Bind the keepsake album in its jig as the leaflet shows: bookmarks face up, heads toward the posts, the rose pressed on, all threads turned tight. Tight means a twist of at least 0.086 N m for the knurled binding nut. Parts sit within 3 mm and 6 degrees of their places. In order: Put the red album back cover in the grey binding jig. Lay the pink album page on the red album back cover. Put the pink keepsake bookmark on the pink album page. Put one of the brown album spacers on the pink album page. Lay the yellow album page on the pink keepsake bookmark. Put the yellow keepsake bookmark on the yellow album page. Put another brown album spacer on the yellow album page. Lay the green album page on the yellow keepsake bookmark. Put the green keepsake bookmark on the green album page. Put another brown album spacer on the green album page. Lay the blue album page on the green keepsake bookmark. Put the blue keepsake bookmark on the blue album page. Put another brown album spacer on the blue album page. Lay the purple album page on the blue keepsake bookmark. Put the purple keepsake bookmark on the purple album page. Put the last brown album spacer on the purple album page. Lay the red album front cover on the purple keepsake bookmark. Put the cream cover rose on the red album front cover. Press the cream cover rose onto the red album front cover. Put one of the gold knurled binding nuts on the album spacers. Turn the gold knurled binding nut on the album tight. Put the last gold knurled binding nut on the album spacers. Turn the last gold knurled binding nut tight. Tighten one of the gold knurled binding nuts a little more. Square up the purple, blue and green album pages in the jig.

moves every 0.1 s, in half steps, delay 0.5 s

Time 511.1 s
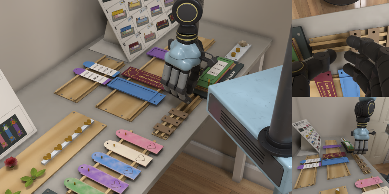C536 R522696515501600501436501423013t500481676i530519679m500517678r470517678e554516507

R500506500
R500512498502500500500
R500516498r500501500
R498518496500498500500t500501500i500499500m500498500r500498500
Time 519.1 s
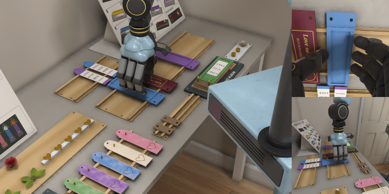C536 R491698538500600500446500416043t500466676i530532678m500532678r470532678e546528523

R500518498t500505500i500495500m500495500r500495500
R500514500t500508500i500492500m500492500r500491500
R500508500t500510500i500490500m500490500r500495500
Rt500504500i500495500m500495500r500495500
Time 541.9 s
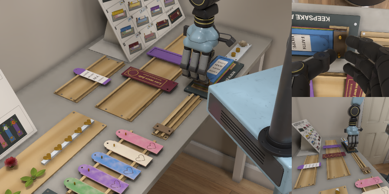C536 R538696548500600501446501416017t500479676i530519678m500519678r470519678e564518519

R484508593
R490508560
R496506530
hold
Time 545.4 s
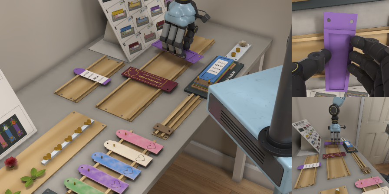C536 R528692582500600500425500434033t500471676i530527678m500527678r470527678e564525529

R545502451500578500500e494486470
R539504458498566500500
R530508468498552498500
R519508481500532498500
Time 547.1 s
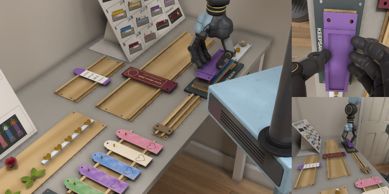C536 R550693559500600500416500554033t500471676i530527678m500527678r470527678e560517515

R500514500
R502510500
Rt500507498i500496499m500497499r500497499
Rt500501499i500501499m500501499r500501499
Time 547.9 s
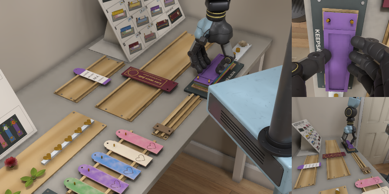C536 R550698559500600500416500554033t500471676i530527678m500527678r470527678e559520520

Rt500499500
R494498500500502500500
R478496499500510500500
R458496499500520500500t500502500i500498500m500499500r500498500
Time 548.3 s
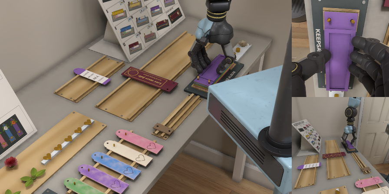C536 R550698560500600500416500554038t500469676i530530678m500530678r470530678e560520520

R434498500500532500500t500505500i500495500m500495500r500495500
R412500502500542500500
R400500502500548498500t500505500i500495500m500495500r500495500
R394500501500550498500t500505500i500495500m500495500r500495500
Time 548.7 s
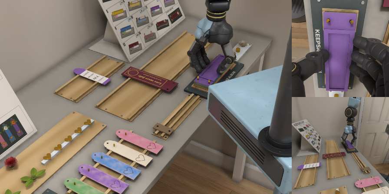C536 R549697559500600500417500556040t500467676i530531678m500531678r470530678e558520519

R392500501502552500500t500505500m500495500e417526453
R390500501502554500500t500503500i500499500m500499500r500499500e419530451
R386500501502554500500t500501500i500499500m500499500r500499500e421534449
R376500502502558502500t500501500r500499500e419540447
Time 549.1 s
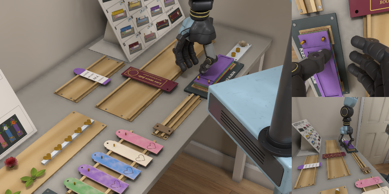C536 R534697560500600500433500574032t500471676i530527678m500527678r470526678e549522515

R366500502502562502500t500500501
R362502501500566500500t500501500
R362502501500566500500i500499500m500499500
R372502502502562502500
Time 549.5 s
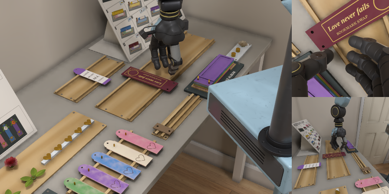C536 R511697560501600499466501594024t500476676i530523678m500523678r470522678e531528505

R384500501502556502500
R406504502502546502500
R426508501502536502500e459548475
R454510501502524502500
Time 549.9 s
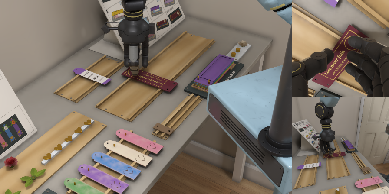C536 R483697560501600499512501599023t500476676i530522678m500523678r470522678e513538493

R476508500
R492504501500504502500
hold
R502500500500500500500
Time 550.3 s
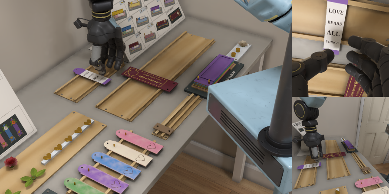C536 R458698560501600500550500587022t500476676i530522678m500522678r470521678e498552483

hold
hold
hold
R500504500
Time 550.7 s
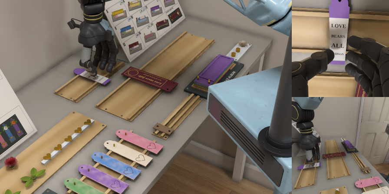C536 R455699560500600500555500584022t500476676i530522678m500522678r470521678e496555482

R500510498
R500516498500498500500
R500520498t500502500i500499500m500499500r500498500
R500518498t500505500i500495500m500496500r500495500
R500514498
R500508500t500505500i500495500m500496500r500495500
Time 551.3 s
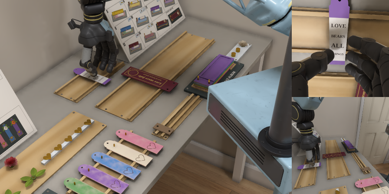C536 R455700560500600500555500584022t500476676i530522678m500522678r470521678e496555483

Rt500501500i500499500m500499500r500499500
Rt500503499i500499500m500499500r500499500
R500502500
R500498500r500499499
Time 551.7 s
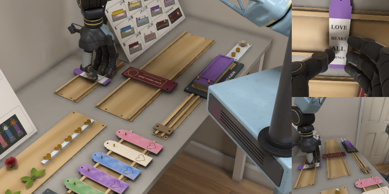C536 R455704559500600500554500584018t500479676i530520678m500520678r470519678e495557484

R500492500
R502486500
R502486500
R500492500
hold
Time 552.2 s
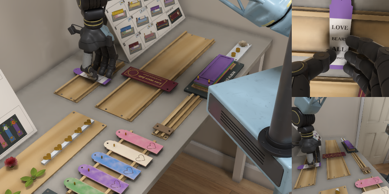C536 R455704559500600500554500584014t500481676i530518678m500518678r470517678e495557484

hold
hold
R502490500
R506480500500498502500
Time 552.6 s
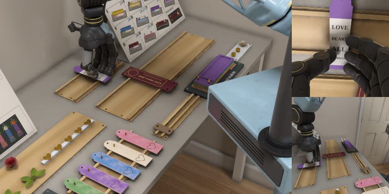C536 R455702560500600500554500584014t500481676i530518678m500518678r470518678e496556483

R520468501500492502500
R538462504500484500500
R562466508500474500500
R581474511500464500500e545450519
R603486514500456500500
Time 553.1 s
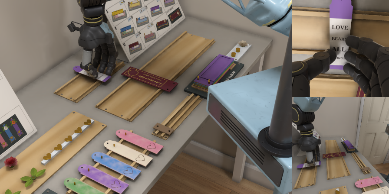C536 R455701559500600500554500584014t500481676i530518678m500518678r470518678e496556483

R617494515500450498500
R631498518500444498500
R639500519500440500500
R639500517498440500500
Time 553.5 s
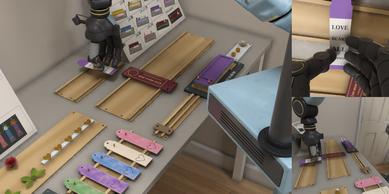C536 R464694561499600500541500591014t500481676i530518678m500518678r470518678e505545485

R635500516498442500500e577462557
R627500516500446498500e573468551
R619500515500448498500e575472549
R615500515500450500500e575476549
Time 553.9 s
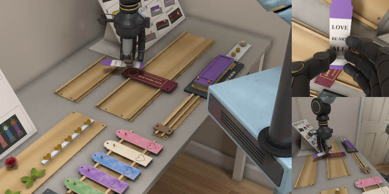C536 R486692564500600501509499600014t500481676i530518678m500518678r470518678e515536493

R611500515500450500500e573480545
R609500513500452498500e574482541
R605502513498456498500e572488539
R599504512498458500500e570490536
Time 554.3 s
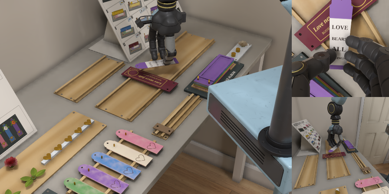C536 R515693567499600500468499595014t500481676i530518678m500518678r470518678e533527506

R583508511500464500500e558496536
R566514508500472498500
R540518504500482498500
R520516503500490500500
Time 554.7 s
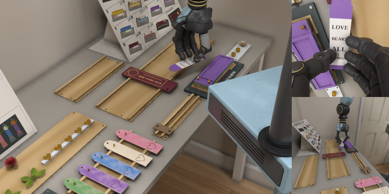C536 R538693570499600501436499577014t500481676i530518678m500518678r470518678e549522515

R506508500
R502502500
hold
hold
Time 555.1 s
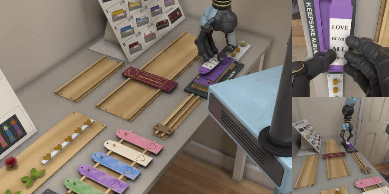C536 R557694573499600500418499557014t500481676i530518678m500518678r470518678e562521523

hold
R500502502500502498500
hold
R500504500
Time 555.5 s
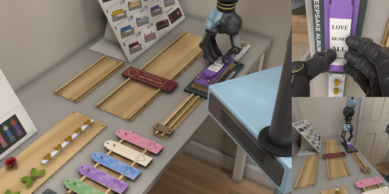C536 R559697573499600500415499553014t500481676i530518678m500518678r470518678e564522526

Rt500501500i500500499m500501500r500499500
Rt500499500i500502500m500502500r500501500
R500498500t500497500i500503500m500503500r500503500
hold
hold
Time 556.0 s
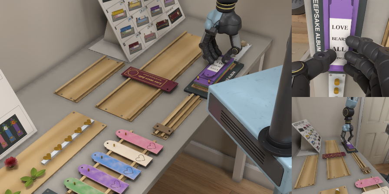C536 R559697574500600500416500554014t500481676i530518678m500518678r470518678e563523526

hold
Rt500499500
hold
hold
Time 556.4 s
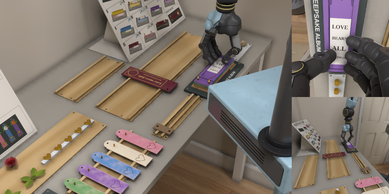C536 R559697573500600500416500554017t500479676i530519678m500520678r470519678e563522526

R500492500500498500500
R500484500500496500500
R498480496500486500500
R493482488500472500500t500502500i500498500m500498500r500498500
R480488467500456500500t500501500i500499500m500499500r500499500
R465494446500442500500t500503499i500498500r500499500
R449498419500430500500t500501500m500499500r500499500
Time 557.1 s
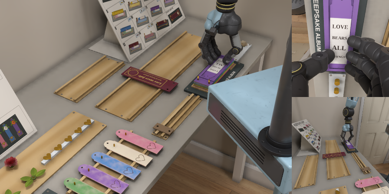C536 R559697573500600500416500554020t500477676i530521678m500521678r470520678e563522525

R436500398498422500500m500499500
R425500381498416500500t500502499i500498499
R418500371498414502500t500501500i500498500m500499500r500499500
R416498364498418502500i500499500
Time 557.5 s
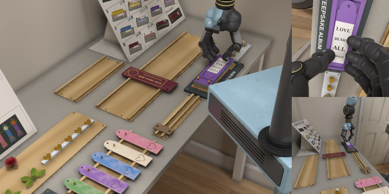C536 R557693570500600500407500537018t500478676i530520678m500520678r470520678e565519521

R416498364498422500500t500502500i500499500e467490446
R416500364500430500500t500500501e473494456
R416500366498440502500t500501500e476500470
R424504377498456502500t500502500i500498500m500499500r500498500e469506480
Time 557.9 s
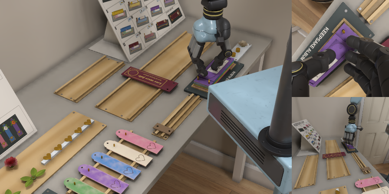C536 R542693546501600500404501474016t500480675i530518678m500519678r470519678e561515510

R429510389498472502500t500501500i500501500m500501500r500501500e461512488
R442520410498486502500t500503499i500499500m500499500r500499500e451518487
R454524431t500499500i500501500m500499500r500499500
R473524456t500499500i500499500m500498500
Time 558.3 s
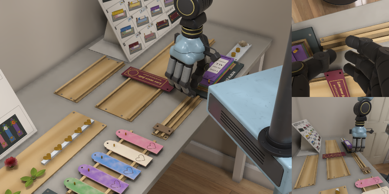C536 R524693518501600501431501427015t500481676i530517678m500518678r470518678e554513499

R487518479
R498510494
hold
hold
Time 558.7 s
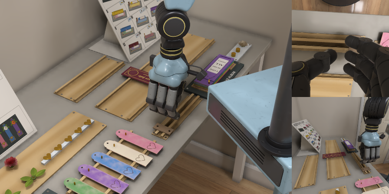C536 R511695496500600501447501415013t500482675i530517678m500518678r470518678e544516494

R500504502
R498512502
R496518502i500501500
R498522502t500501500i500499500m500499500r500499500
